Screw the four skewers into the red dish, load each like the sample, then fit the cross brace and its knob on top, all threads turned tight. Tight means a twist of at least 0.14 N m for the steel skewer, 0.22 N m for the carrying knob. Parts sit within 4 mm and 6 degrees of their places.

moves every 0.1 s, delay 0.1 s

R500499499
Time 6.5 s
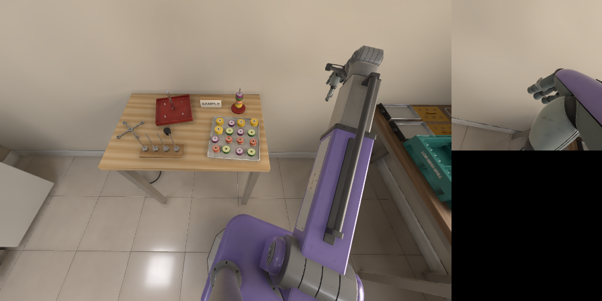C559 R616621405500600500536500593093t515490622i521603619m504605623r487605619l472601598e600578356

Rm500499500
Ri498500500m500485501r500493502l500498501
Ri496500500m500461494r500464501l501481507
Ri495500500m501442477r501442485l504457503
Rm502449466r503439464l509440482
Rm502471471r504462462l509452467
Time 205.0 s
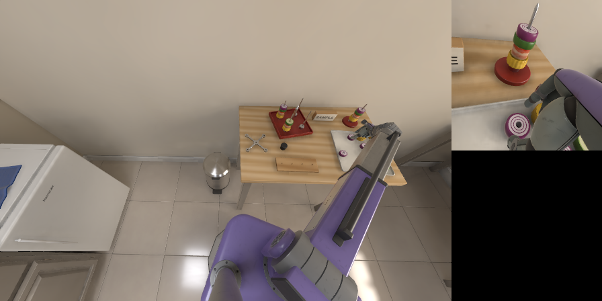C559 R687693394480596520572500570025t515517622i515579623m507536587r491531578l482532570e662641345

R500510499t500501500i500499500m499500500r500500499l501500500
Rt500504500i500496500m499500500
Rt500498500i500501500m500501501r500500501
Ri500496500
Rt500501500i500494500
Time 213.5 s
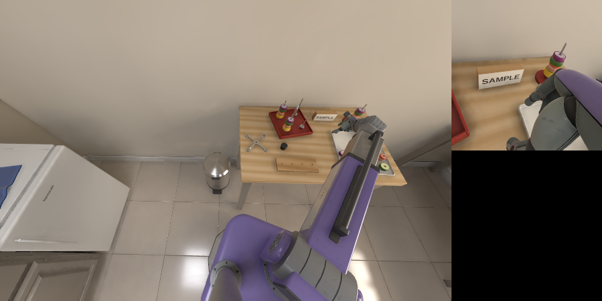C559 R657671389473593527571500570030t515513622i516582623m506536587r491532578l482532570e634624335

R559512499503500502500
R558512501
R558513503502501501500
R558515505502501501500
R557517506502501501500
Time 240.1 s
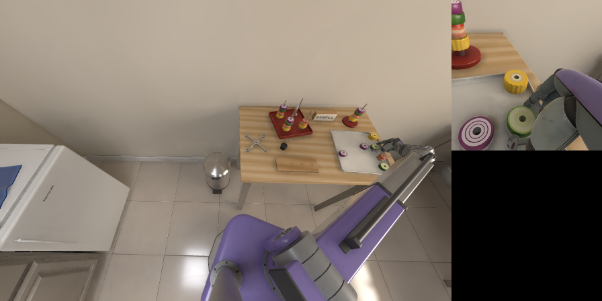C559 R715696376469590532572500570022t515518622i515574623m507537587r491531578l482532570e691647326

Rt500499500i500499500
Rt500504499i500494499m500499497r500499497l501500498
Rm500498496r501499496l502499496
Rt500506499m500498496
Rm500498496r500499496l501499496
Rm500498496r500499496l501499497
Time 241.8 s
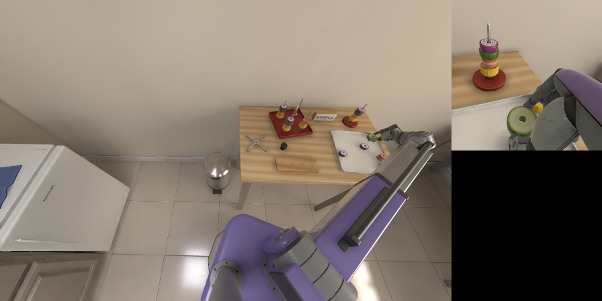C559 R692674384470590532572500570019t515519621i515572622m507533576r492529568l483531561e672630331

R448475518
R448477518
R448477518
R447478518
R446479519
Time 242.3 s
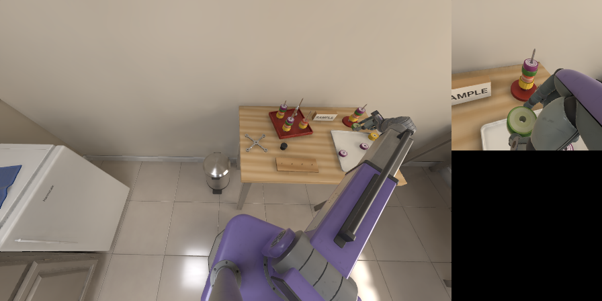C559 R666663393470590532572500570019t515519621i515572622m507533576r492529568l483531561e649620337

R447480519
R447481518
R446481518
R446482518
R446484519
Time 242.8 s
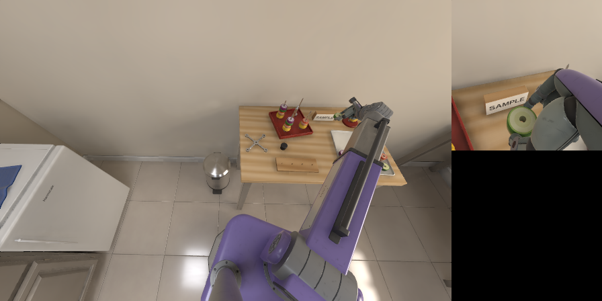C559 R640655403470590532572500569019t515519621i515572622m507533576r492529568l483531561e625613344

R446486519
R449489518
R454493515
R464499512
R476506507
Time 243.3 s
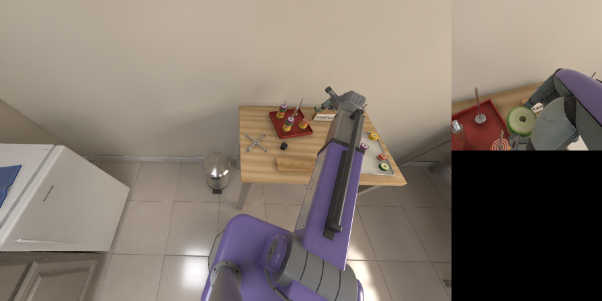C559 R618652411470590532572500570019t515519621i515572622m507533576r492529568l483531561e605609350

R488508503
hold
R500501499
hold
hold
hold
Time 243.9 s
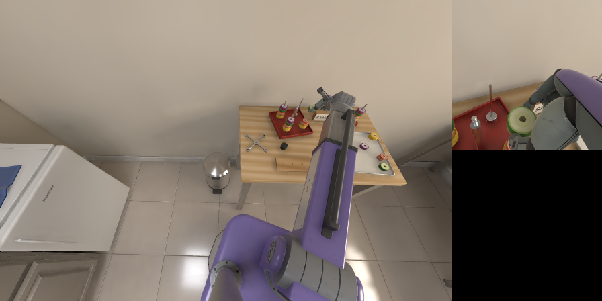C559 R616654411469590532572500570019t515519621i515572622m507533576r492529568l483531561e603611351

hold
hold
R501499499
hold
R501499498
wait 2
R501501499
R501504499
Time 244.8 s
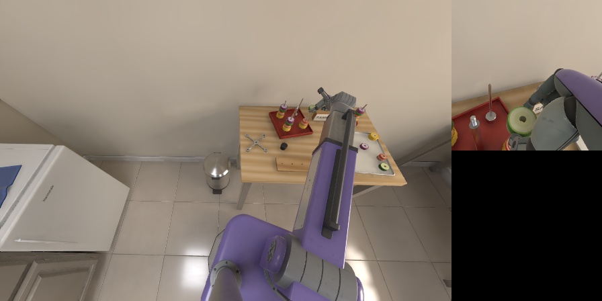C559 R616655411469590532572500570019t515519621i515572622m507533576r492529568l483531561e603611351

R501509499
R500513499
R500519499
R500525499
R500531499
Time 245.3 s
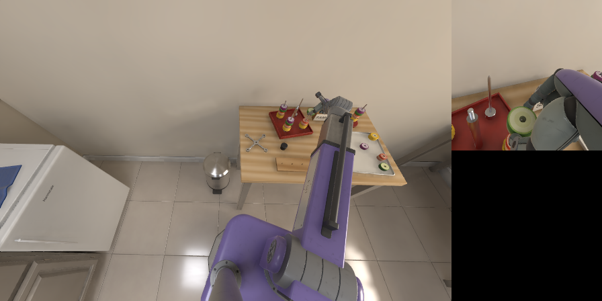C559 R617664411469590532572500570019t515519621i515572622m507533576r492529568l483531561e603618351

R500533498
R500528498
R501520499
R501510499
hold
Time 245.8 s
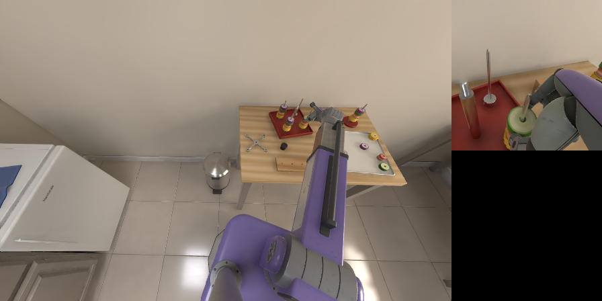C559 R617675411469590532572500570019t515519621i515572622m507533576r492529568l483531561e603628351

hold
hold
Rt501504500i500497500
R500498499t500501500i500499500r500500499
R500497499t500499500i500501500r500500499l499500500
R500496499r499500500l500500499
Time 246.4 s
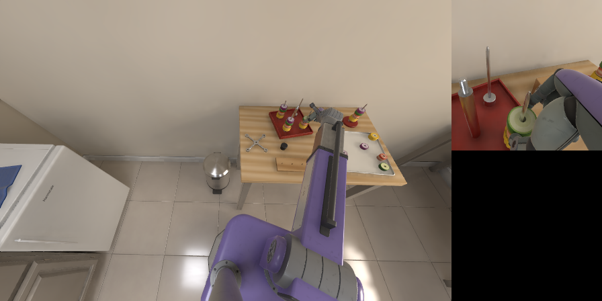C559 R617674411469590532572500570020t515518622i515574623m507533576r492529568l482531561e603628351

R502488497t500499500r499500500l501500500
R507481493499499500500t500499500i500501500r500500501l501500500
R518480482499498499500t500497500i500503500r501500500
R530485471498496498500i500505500m500501504r500501503l500500504
R539492462498495497500i500505500m500502508r499501506l500500505
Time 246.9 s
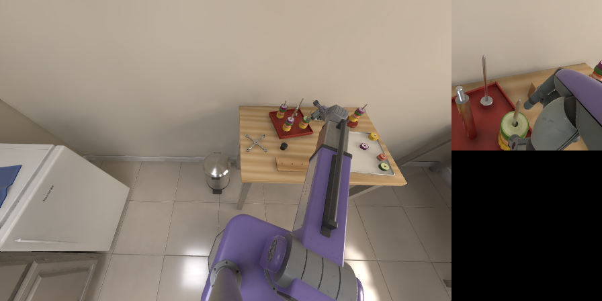C559 R621668407470590530570500571023t515516622i515576623m507533576r492529569l483531561e609622346

R543500459497494497500t500501500i500502500m499503508r499501507l500501508
R544506458497493497500m499502507
R544510458496492497500m500501503r500501503l500502504
R543513459496492496500m500501502l500501502
R543515460497493496500m500501502l500501502
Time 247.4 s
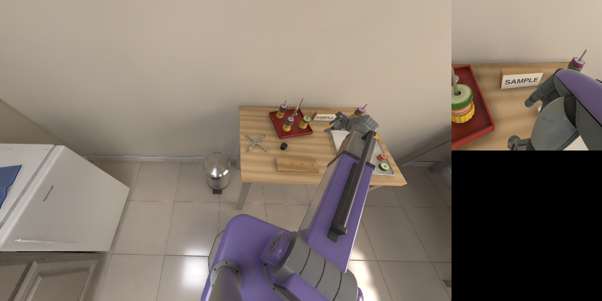C559 R644671385472594521561500580026t515516622i515579623m506536585r491531578l482532569e628623331

R542517461497493496500
R541520462497494496500m500500501
R534524467497495496500
R527525473498496497500
R518523482499497498500
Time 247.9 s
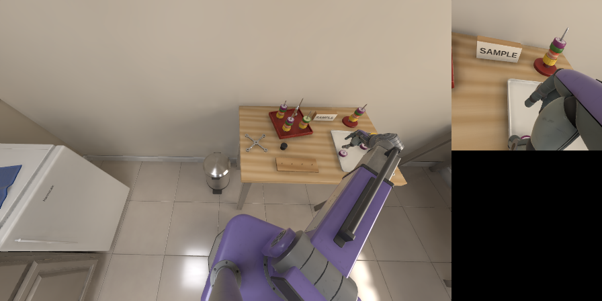C559 R662682368476596515553500585026t515516622i515579623m506536587r491531578l482532570e644631319

R509520491499498499500
R503512497
R500505499
hold
hold
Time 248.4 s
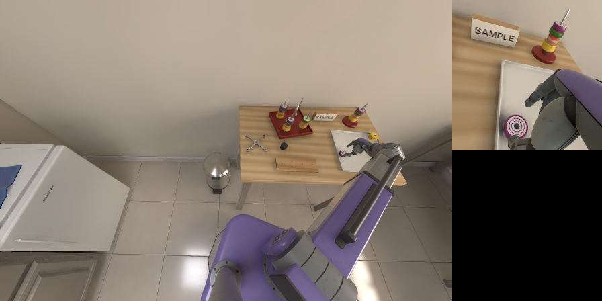C559 R665687366476596514551500586026t515516622i515579623m506536587r491531578l482532570e646636318

hold
hold
R499499500
hold
hold
R500499500
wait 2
R500508499
R500516499i500498500
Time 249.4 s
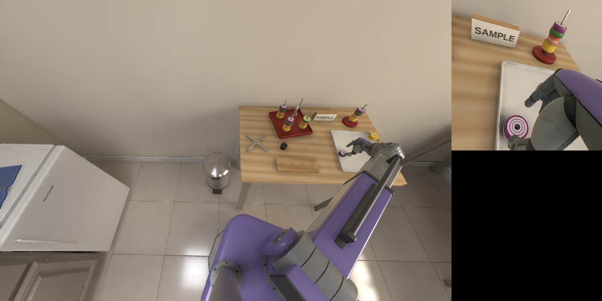C559 R665688366476596514551500586026t515516622i515579623m506536587r491531578l482532570e646637318

R500520499t500501500i500496500
R500518499t501505499i501492500m500499497r500499497l501500498
R500511499t501502500i500499500m500501500r499500500l500500501
Rt500502500i500498500m500500499r500500499l500500501
Rt500503500i500497500m500499497r500499496l501500498
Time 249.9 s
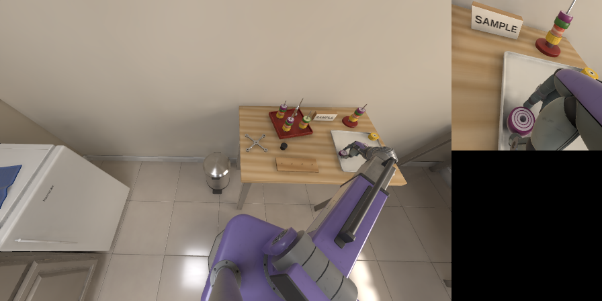C559 R665695366476596514551500586021t515519621i516574623m506536586r491531577l482532569e647643318

Rt500498500i500501500m500500501r500500501l501501501
Rt500501500i499499500r500500501
Rt500503500i499498500
Ri500498500l500500501
Rt500504500i500497500
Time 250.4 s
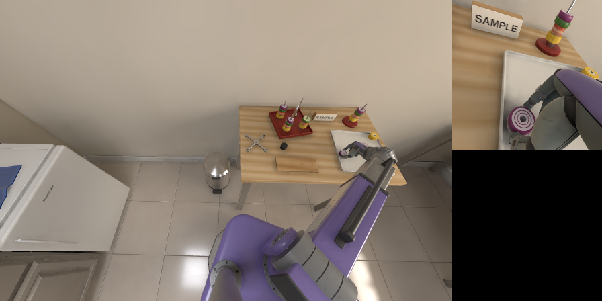C559 R665695366476596514551500586017t515522622i515572623m506536587r491531578l482532570e647643318

Rt500501500i500499500
Rt500504500i500495500m500499497r500499496l501500498
Rt500504499m500498496l501499496
Rt500506499i501494499m500498496r500499496l502499496
Rt500508499i501493499m500498496r500499496l501499496
Rm500498496r500499496l501500497
Rm500499496r500499496l501500497
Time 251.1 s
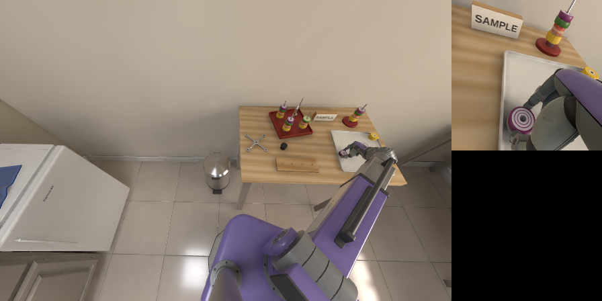C559 R665695366476596514551500586014t515523622i515571623m507533581r492530573l483531564e647643318

Rm500499496r500499496l501500498
hold
R500494500m500500497r500500497
R500484500
R495473504
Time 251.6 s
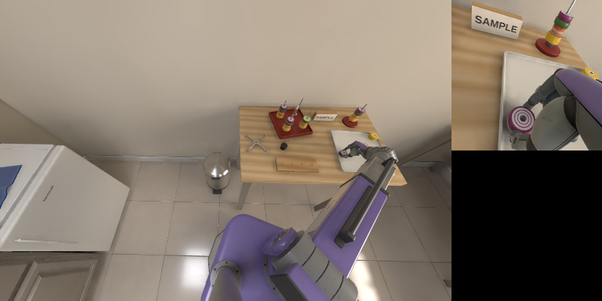C559 R665693366476596514551500586014t515523622i515571623m507533576r492529570l483531562e646641318

R487463511
R478460519
R471459526
R467462531
R464464533
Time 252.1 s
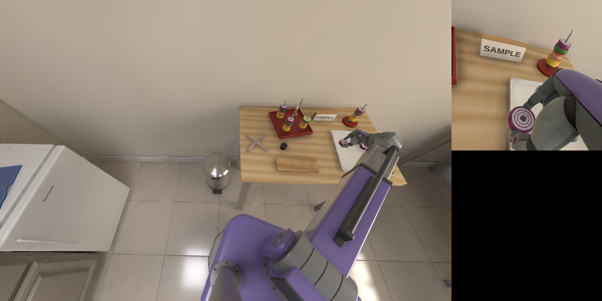C559 R654675376476596513551500586014t515523622i515571623m507533576r492529570l483531561e637625326

R463467534
R462468535
R462470535
R461472535
R461473536
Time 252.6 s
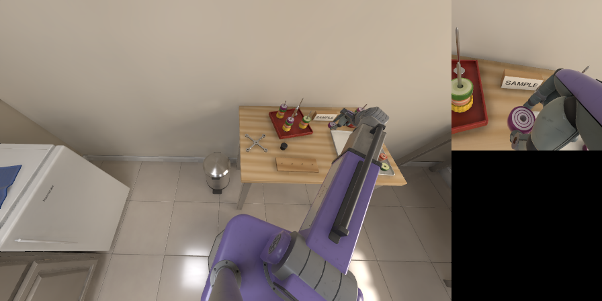C559 R636660393476596513551501586014t515523622i515571623m507533576r492529570l483531561e621613340

R461475536t502507498r500500497
R463479534
R465485532
R473494525
R482504516
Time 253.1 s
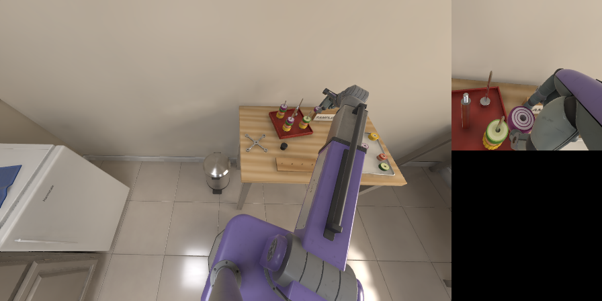C559 R617652410476596513551501586014t516523622i515571623m507533576r492529569l483531561e608606355

R491508507
hold
R500501499501500500500t500506499
hold
hold
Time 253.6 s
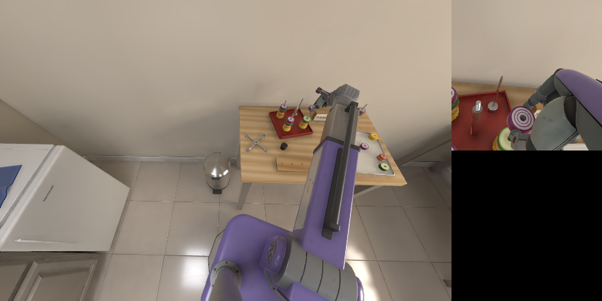C559 R616654412476596514551500586014t516523622i515571623m507533576r492529569l483531561e606608356

R500499499
hold
R500500499
R501502498
R501506497
R501510498
R501515498
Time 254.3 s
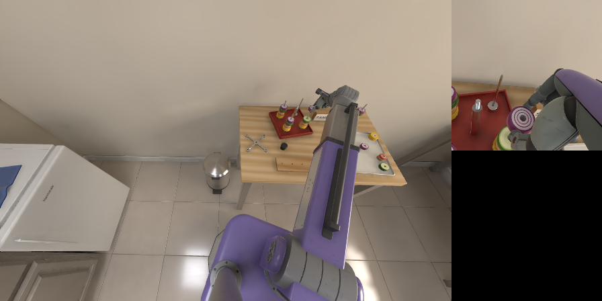C559 R616656411476596514551500586014t516523622i515571623m507533576r492529569l483531561e606610356

R500519499
R500522499
R500524499
R500523498
R500518499
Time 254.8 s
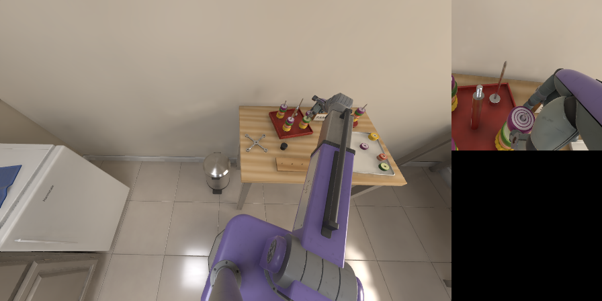C559 R616667411476596514551500586014t516523622i515571623m507533576r492529569l483531561e606619356

R500511499
hold
hold
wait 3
R501499498
Rt499507499
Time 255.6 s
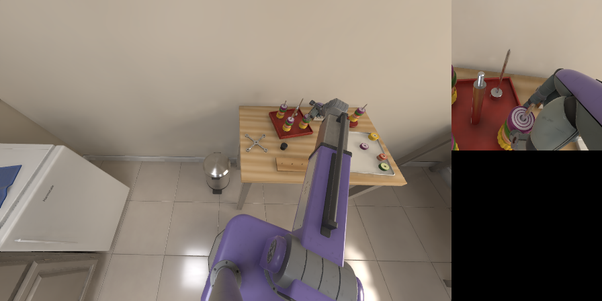C559 R616671411476596514551500586014t516523622i515571623m507533576r492529569l483531561e606622356

hold
hold
Rt500503499i500497500r500500499l501500500
R500498499t501500500i500499500r500500499l499500500
Rt501499500i500501500r499500500l500500501
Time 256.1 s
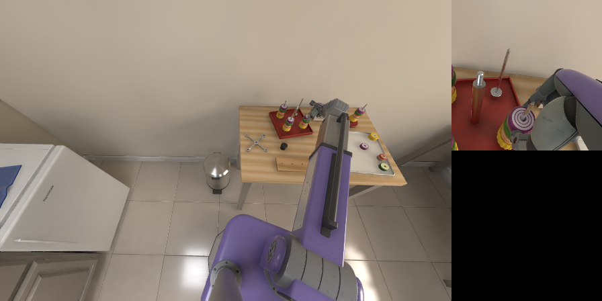C559 R616671411476596514551500586014t515523622i515572623m507533576r492529569l483531561e606622356

R501496499t501499500r499500500l500500501
R503488497t500499500i500501500r501500500l501500500
R509481495500502500500t500499500i500501500r501500500
R525481492500505501500t500495500i500505500m500500501l501500501
R542487490501509502500t500495500i500505500m500501503r499500503l500500504
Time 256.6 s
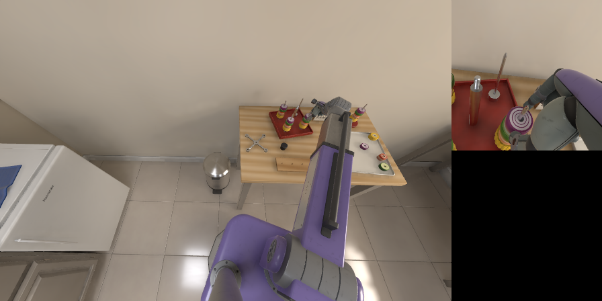C559 R619666410477596514552500585017t515521622i515574623m507533576r493529569l483531561e609617354

R555494488502512502500r499501506l500500505
R559499488502515502500t499500500i499500500m500501503r499502506l500500505
R560503488502517502500t500497500i500503500m500501503r499502504l500500504
R560505488502518501500t500496500i500504500m500501503r500501503
R561507488502519501500m500501503l500501502
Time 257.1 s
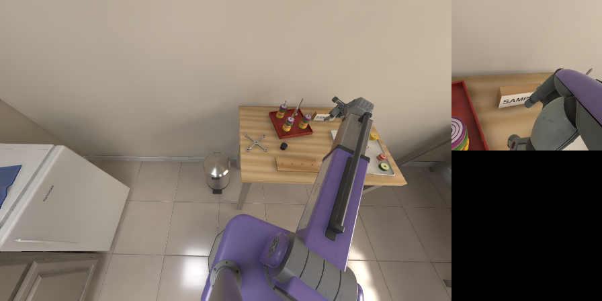C559 R645665405477595522570500571026t515516622i515579623m507534580r491531576l483530567e627618351

R561508488502520501500t500498500m500501503r500500501l500501502
R560510488503521501500m500501503l500502503
R559511489503521501500m499501503l500501502
R559512489503521501500m499501503
R559513489503520501500
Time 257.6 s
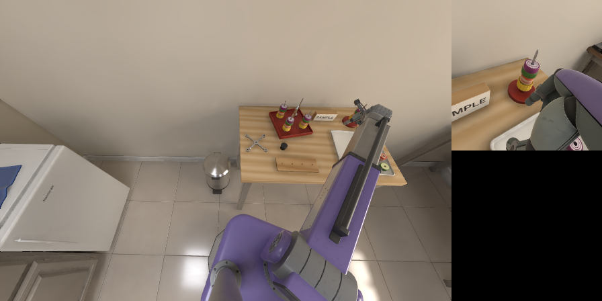C559 R675669401483593533590501544031t515513622i515582623m506536584r491531578l482532570e645623350

R558514490503519500500m500501502
R559516490503519500500
R557517490503518500500m500500501
R555519490502517500500
R549520492502514499500
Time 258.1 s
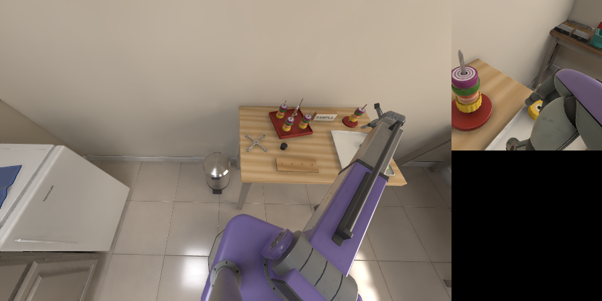C559 R704677396493591541599501514031t515513622i515582623m506536587r491531578l482532570e664631351

R541521493502511499500
R527521495501508499500
R514519497
R504511499500502499500
R501504499
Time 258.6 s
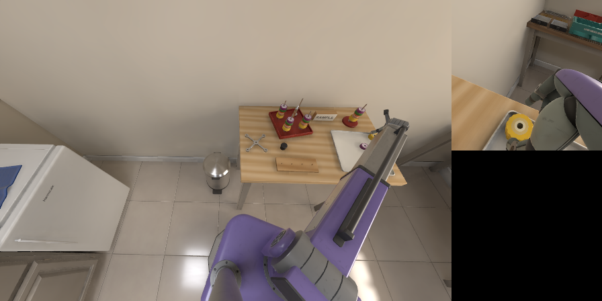C559 R720688394500590544600500499031t515513622i515582623m506536587r491531578l482532570e673640352

hold
hold
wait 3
R498498499
hold
hold
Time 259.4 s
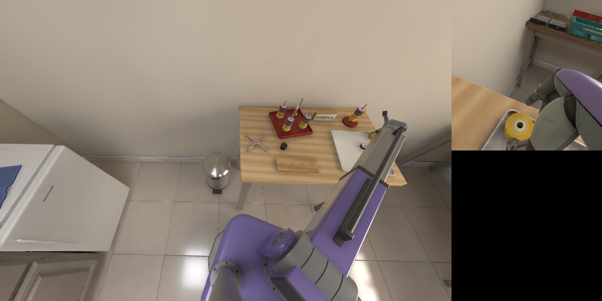C559 R719688394501590543600500499031t515513622i515582623m506536587r491531578l482532570e673640352

hold
R500505500
R500512500t500502500i500499500
R500515500
R499512499t500506499i500495500m500499497r500499497l500500498
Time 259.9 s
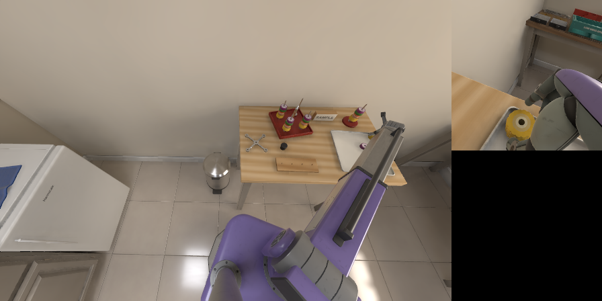C559 R719692394501590543600500499030t515514622i515581623m506536587r491531578l482532570e673644353

R499506499t500501500i500499500m501500500r500500499l500501501
R499502499t500503500i500497500m500500499r500500499l500500501
Rt500498500i500501500m500501501r500500501l500501502
R500499499t500501500i500498500l500500501
Rt500503500i500495500m500499497r500499496l501500498
Rt500501500i500498500m500500501r500500499l500500501
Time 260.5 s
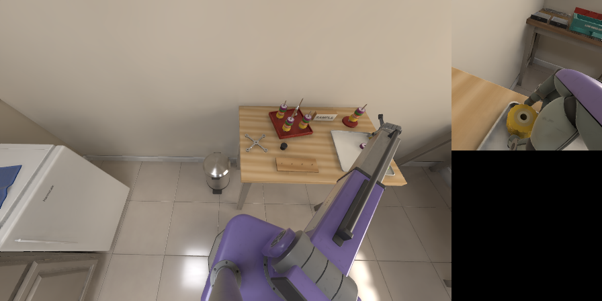C559 R720694394501590543600500499024t515517622i515577623m506536585r491531578l482532570e673646353

Rt500503500i500497500
Ri500495500
Ri500493500
Ri500496500
Rt500506499i500493499m500499497r500499497l501500498
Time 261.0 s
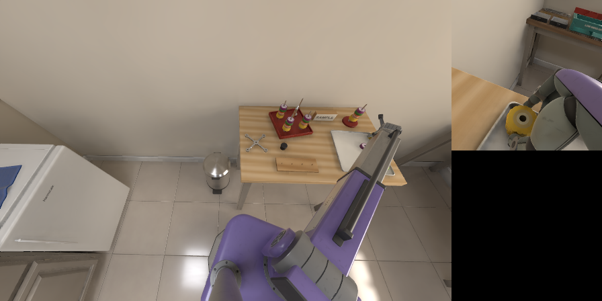C559 R720694394501590543600500499022t515518622i515574623m506536587r491531578l482532570e673646353

Ri500494499m500498496r500499496l502499496
Rt501511498i501491499m500498496r500499496
Rm500498496r500499496l502499496
Rt500509499m500498496r500499496l501500497
Rm500499496r500499496l501500497
Rm500499496r500499496l501500498
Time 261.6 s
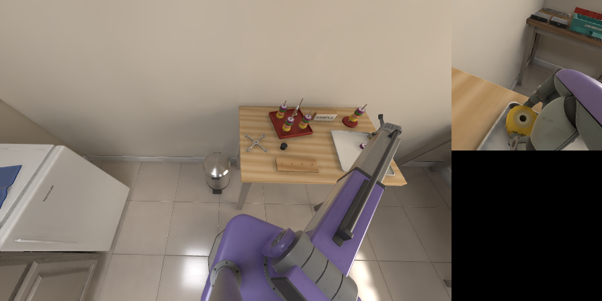C559 R720694394501590543600500499019t515519622i515573623m506533580r492529572l483531564e673646353

R499493499
R499484499m500500497r500500497l501500499
R493474502500498500500
R483468506500494500500
R470467511501490500500
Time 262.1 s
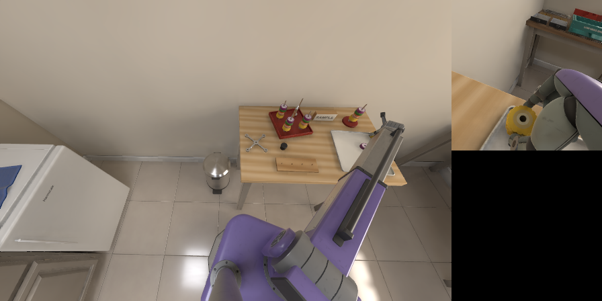C559 R717686396499590543600500502019t515519622i515573623m507533576r492529569l483530561e671639353

R460469515501486500500
R454472518500483500500
R452475519500482501500
R452476519500480501500
R453478519500480501500
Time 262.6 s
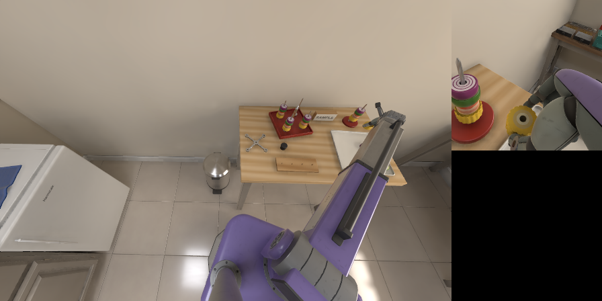C559 R697674403489590542597500526019t515519622i515573623m507533576r492529569l483530561e658627354

R455479518501480500500
R455481518501480500500
R456483517500479500500
R457482517500479501500
R457483518500479501500
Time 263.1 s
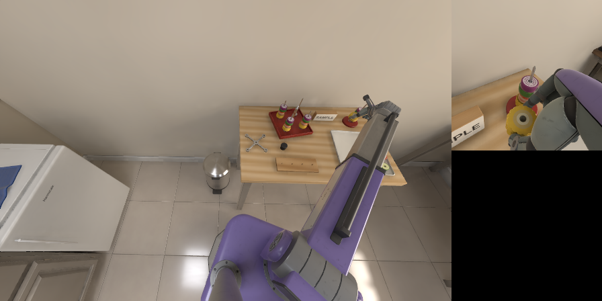C559 R673664413474590535580500560019t515519622i515573623m507533576r492529569l483530561e649619357

R458484518501480501500
R457485518501480501500
R456484518500480500500
R455484518500479500500
R454485519500479501500
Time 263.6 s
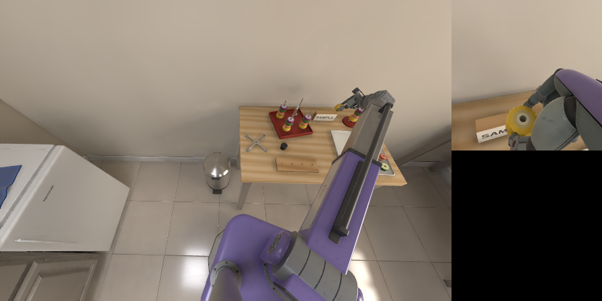C559 R651657421465590524556500583019t515519622i515573623m507533576r492529569l483530561e641613364

R453486520500480501500
R451486521500480501500
R449486521501481501500
R447487521501481501500
R450491519500484500500
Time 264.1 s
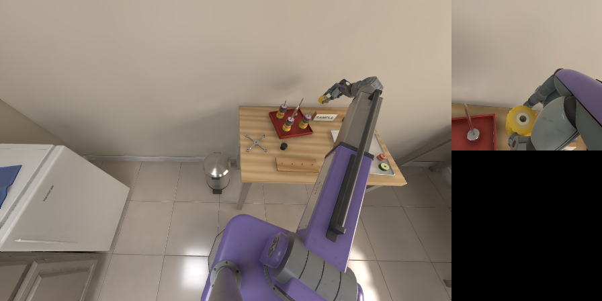C559 R629651430458590513529500596019t515519622i515573623m507533576r492529569l483530561e631608376

R455495517500487500500t502509498r500500498
R465500513500490501500
R477505509500493501500
R489507504500496501500
R496505501
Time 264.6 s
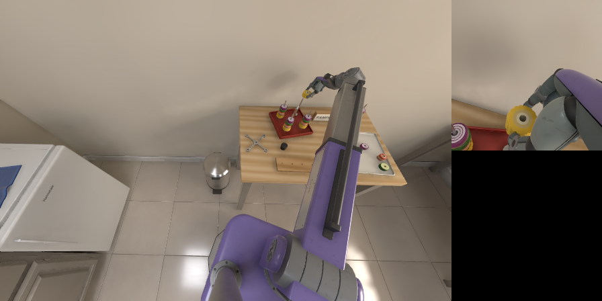C559 R612651437457590504511500599019t516519622i515573623m507533576r492529569l483530561e622609384

hold
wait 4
R501499498
hold
Rt499509498
hold
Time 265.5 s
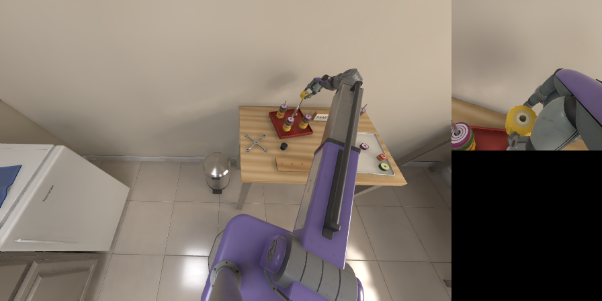C559 R611652437456590504510500600019t516519622i515573623m507533576r492529569l483530561e622609384

hold
R501501499
R501504500
R501508500
R500513499t502509499
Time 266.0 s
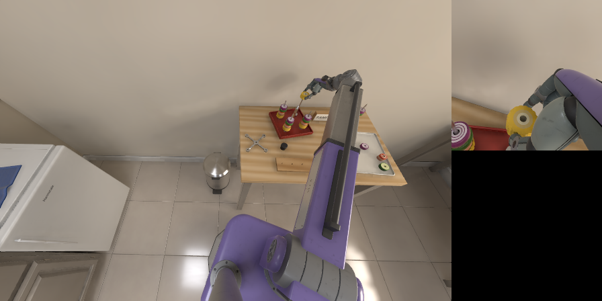C559 R611655437456590504510500600019t514519622i515573623m507533576r492529569l483530561e622611385

R500520499
R500528499
R500540499
R500548499
R500548498
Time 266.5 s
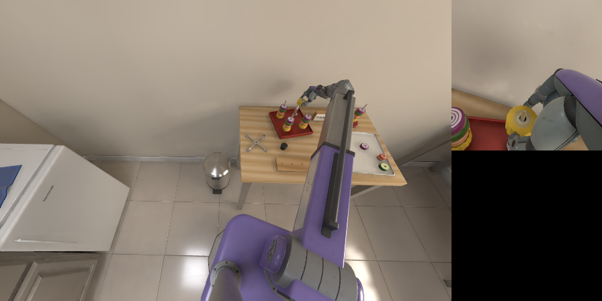C559 R611671437456590504510500600019t515519622i515573623m507533576r492529569l483530561e623625385

R500543498
R500532498
R500523499
R500512499
hold
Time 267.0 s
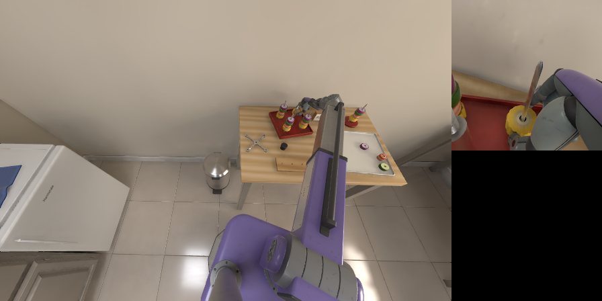C559 R611686437456590504510500600019t515519622i515573623m507533576r492529569l483530561e622639385

hold
Rt500507499i500493500
R501498499t500502500i500498500r500500499
R501497499t500499500i500501500r500500501l500500501
R501495499r499500500l499500500
R503487498t500499500i500501500r500500499l500500499
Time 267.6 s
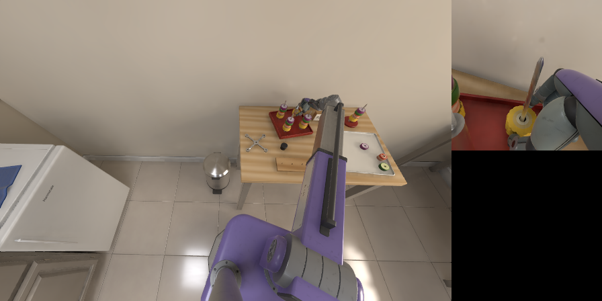C559 R611686437456590504510500600021t515517623i515574623m507533576r492529569l483530561e623638385

R509478496501501500500i500501500r500500499l501500500
R522472488501502500500t500497500i500503500l501500500
R535472479500504500500t500494500i500508500m500501503r500501503l500500502
R544477471500505500500t500495500m500502507r499502504l500500504
R548483466500506500500t500505500i500498500m500502507r499502505l500502508
